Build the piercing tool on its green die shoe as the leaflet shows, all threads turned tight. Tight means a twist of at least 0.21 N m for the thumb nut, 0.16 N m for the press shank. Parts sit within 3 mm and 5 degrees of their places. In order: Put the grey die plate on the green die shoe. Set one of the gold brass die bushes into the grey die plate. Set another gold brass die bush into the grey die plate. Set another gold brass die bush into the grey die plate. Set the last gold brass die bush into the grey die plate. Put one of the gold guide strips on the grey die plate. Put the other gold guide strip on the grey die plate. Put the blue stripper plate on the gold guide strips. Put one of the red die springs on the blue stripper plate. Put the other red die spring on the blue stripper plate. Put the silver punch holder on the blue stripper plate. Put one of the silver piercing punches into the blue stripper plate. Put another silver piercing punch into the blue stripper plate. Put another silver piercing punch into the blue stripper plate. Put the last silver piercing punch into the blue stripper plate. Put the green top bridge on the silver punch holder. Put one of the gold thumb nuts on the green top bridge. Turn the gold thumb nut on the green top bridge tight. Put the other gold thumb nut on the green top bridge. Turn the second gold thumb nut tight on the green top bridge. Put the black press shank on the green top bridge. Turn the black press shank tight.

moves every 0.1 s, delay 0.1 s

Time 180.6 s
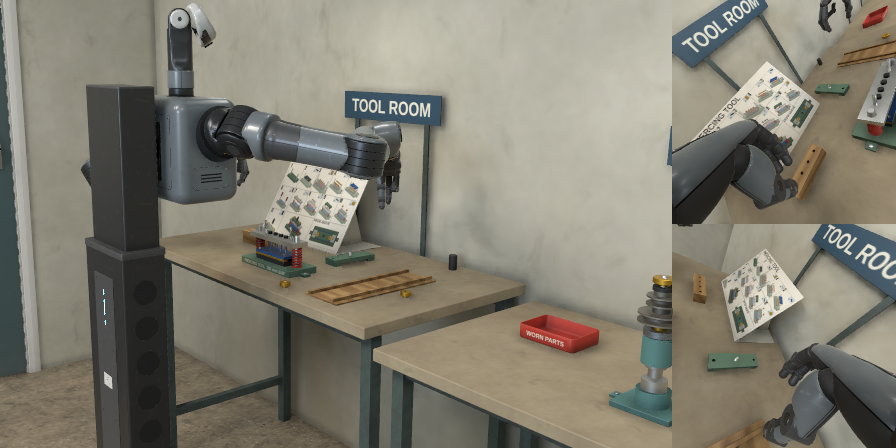C512 R532602789500600501512499599060t516509624i527585625m506585625r487540567e515556676 L419599870500600500402500479018t517471624i525436625m506436625r487460567e328586819

R485518529501483500500
R485519529501483500500
R486519529501483500500
R486519529501483500500
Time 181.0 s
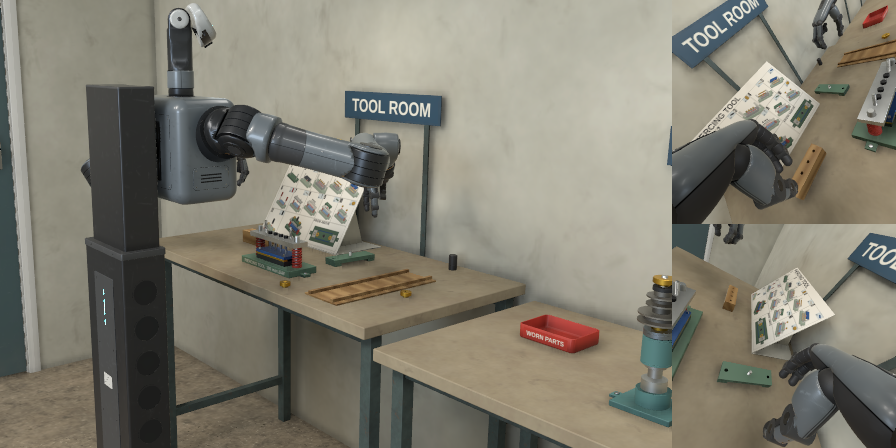C512 R525610802499600501486499599060t516509624i527585625m506585625r487540567e517562689 L418599870500600500402500479018t517471624i525436625m506436625r487460567e328586819

R486518529501483500500
R485520529501484500500
R485523529501484500500
R487528528501484500500
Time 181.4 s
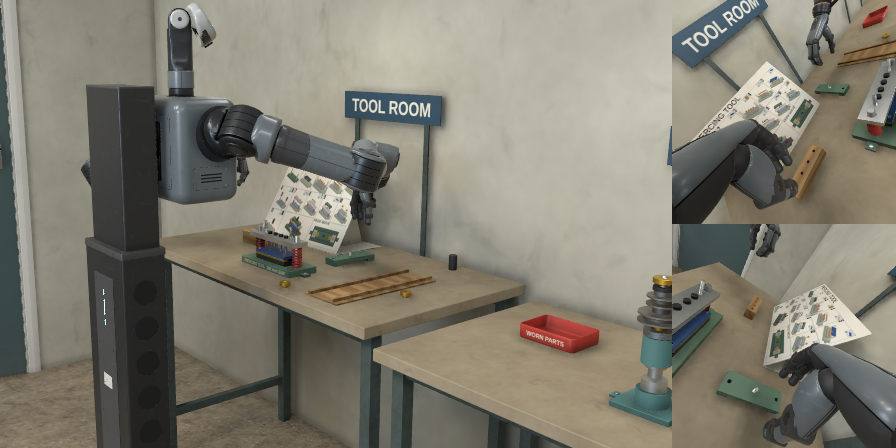C512 R518619815498600502461497592060t516509624i527585625m506585625r487540567e515567705 L418599870500600500402500479018t517471624i525436625m506436625r487460567e328586819

R490535522501488499500e488510533
R493539514501492499500e488511524
R497532506501496500500
R499522501500499500500
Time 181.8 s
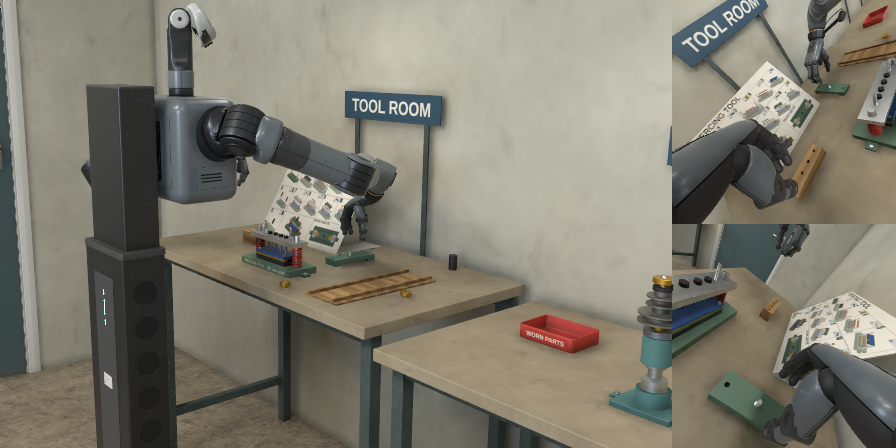C512 R514633824498600503444497583060t516509624i527585625m506585625r487540567e510572719 L418599870500600500402500479018t517471624i525436625m506436625r487460567e328586819

R501511499
R500505500
hold
hold
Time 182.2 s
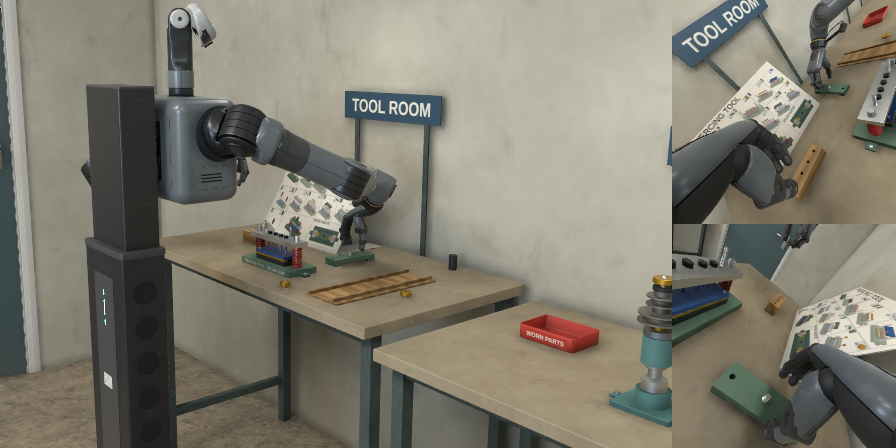C512 R513640825498600503443497582060t516509624i527585625m506585625r487540567e508574721 L418599870500600500402500479018t517471624i525436625m506436625r487460567e328586819

hold
R496508498500499500500
R491516496
R492519497500499500500
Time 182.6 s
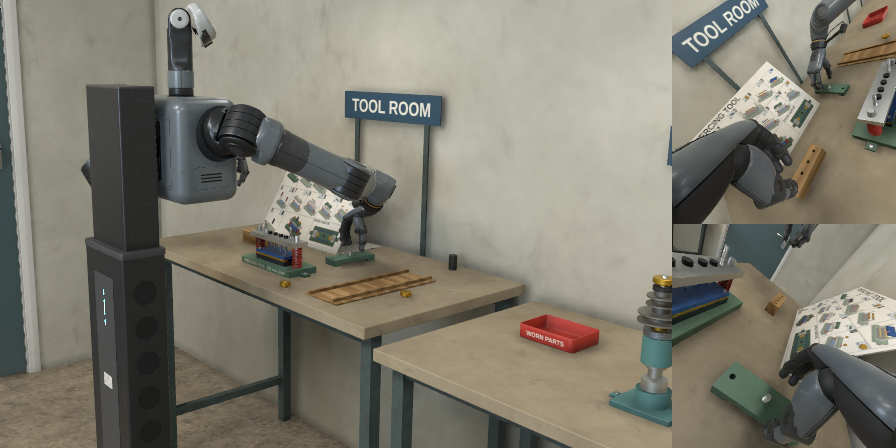C512 R513641825498600503443497582060t516509624i527585625m506585625r487540567e507575721 L418599870500600500402500479018t517471624i525436625m506436625r487460567e328586819

R496516499t500502500i500498500m500497500
R499511500t500504500i500496500m500495500
R500506500i500496500m500495500
Rt500504500i500495500m500494500
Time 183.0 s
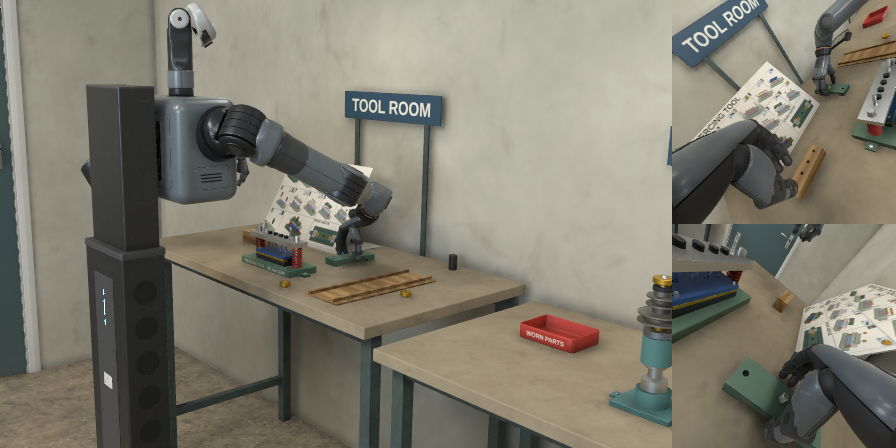C512 R510648824498600502442497581057t516510624i527584625m506583625r487540567e506578722 L418599870500600500402500479018t517471624i525436625m506436625r487460567e328586819

R500501500t500503500i500495500m500494500
Rt500504500i500495500m500494500
Rt500499500i500495500m500499500
Ri500495500
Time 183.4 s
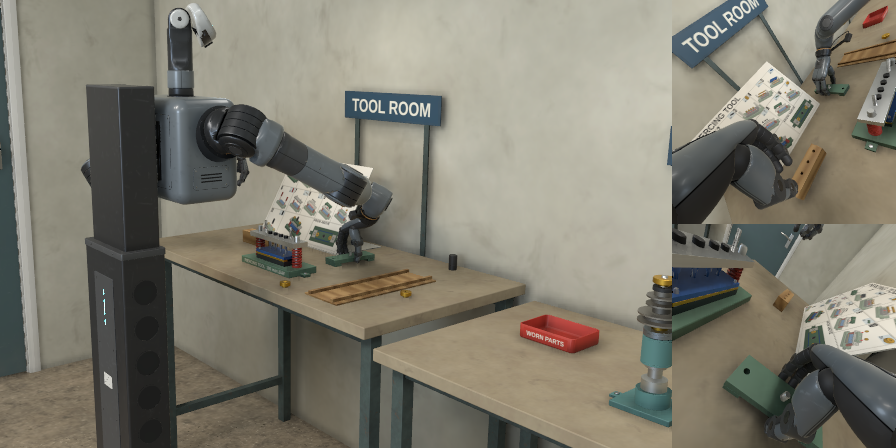C512 R510649824498600503442497581048t516513624i526577625m506577625r487540567e505578722 L418599870500600500402500479018t517471624i525436625m506436625r487460567e328586819

Rt501500500i500499500m500498499
Rt501516498i500494499m500491497r500500499
R501497499t502532493i499487497m500484495r500500497
R500493499t503542488i498480495m500480493
R500483500t504540488r500500497
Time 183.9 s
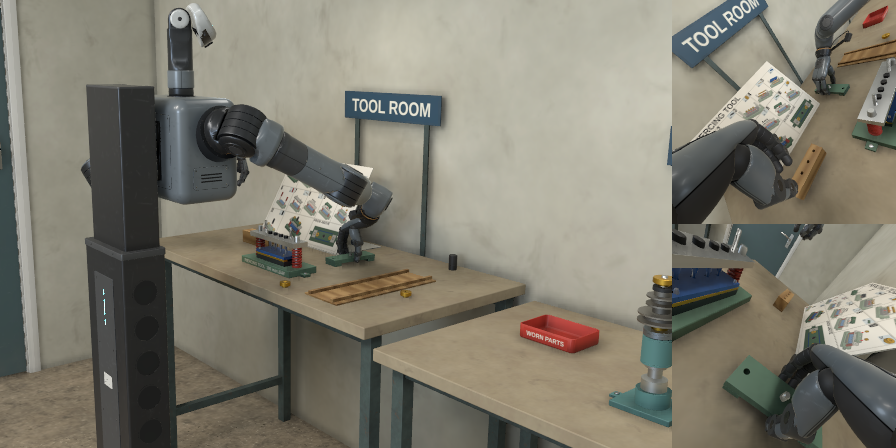C512 R510649824498600502442497581044t516515624i526575625m506575625r487540565e505578722 L418599870500600500402500479018t517471624i525436625m506436625r487460567e327586819

R498471500501501500500t504541487i498479494m500478492r500500497
R494459499501504500500t505541487r500500497e513485486
R488451496500508500500r500500497e515483480
R480453493500516500500e514486472
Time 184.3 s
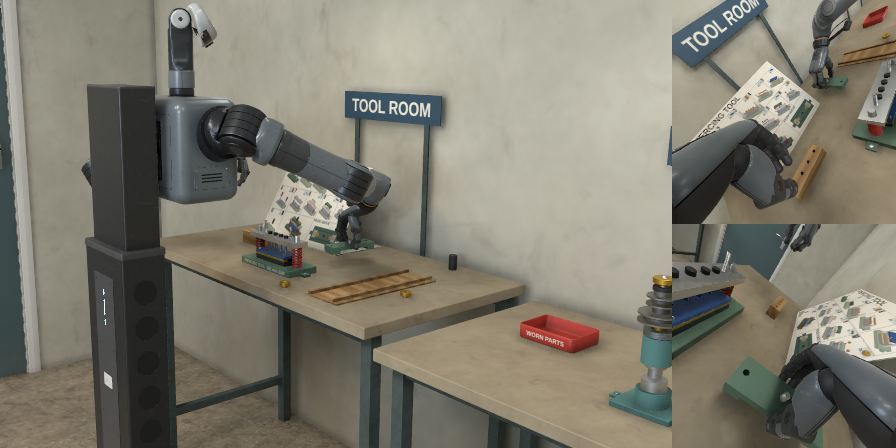C512 R509636823498600503446496584044t516515624i526575624m506575624r487540561e509575718 L419599870500600500402500479018t517471624i525436625m506436625r487460567e328586819

R469462489500525500500i498479495m500478493r500501497e510495469
R459471486499531501500e502508471
R454474485500534501500e495517480
R454476486500535501500r500501498
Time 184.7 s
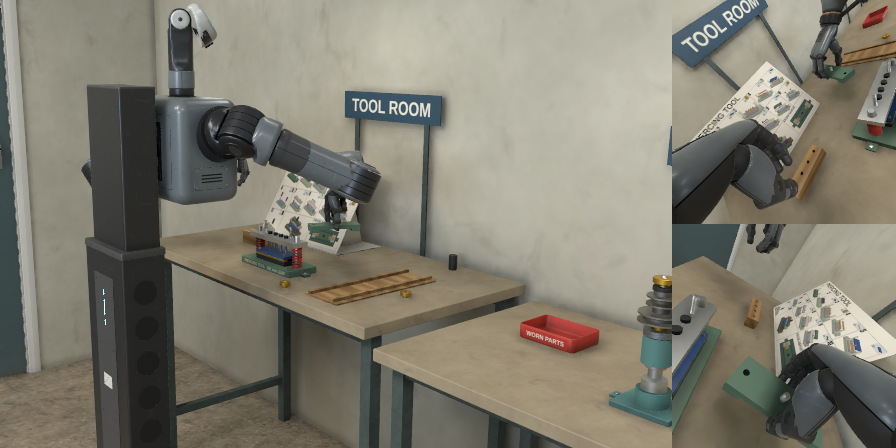C512 R495622818499600502482498598044t516515624i526575625m506575625r487541558e513573705 L419599870500600500402500479018t517471624i525436625m506436625r487460567e328586820

R454476487500536501500
R455476487500536501500
R455477487500536500500
R456478487500535500500
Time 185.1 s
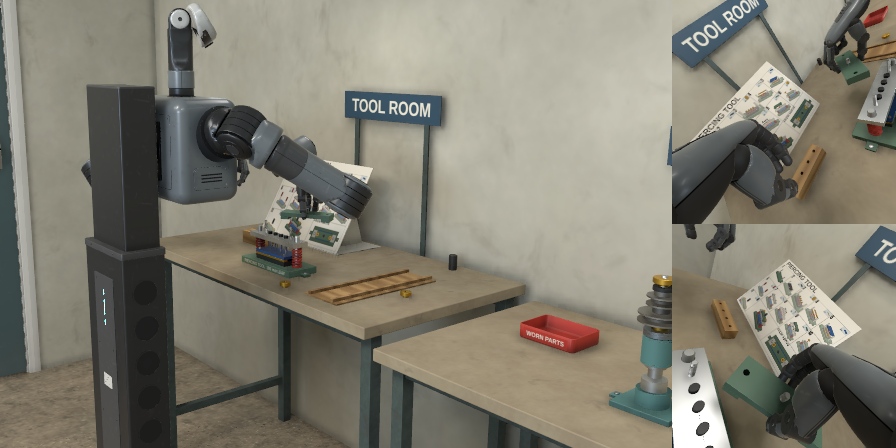C512 R476612812500600503535498594044t516515624i526574625m506575625r487542557e508583706 L419599870500600500402500479018t517471624i525436625m506436625r487460567e328586820

R459480487500533500500
R466493489499527500500
R474506492499520500500
R486514495499511500500
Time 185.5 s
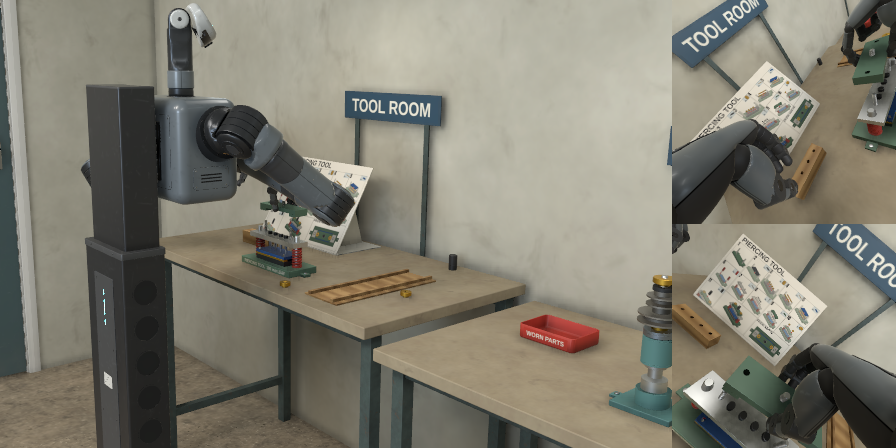C512 R460608807501600503573498569044t516515624i526574625m506575625r487542556e498590720 L418599870500600500402500479018t517471624i525436625m506436625r487460567e328586820

R495514498
R499509499
R500503499
hold
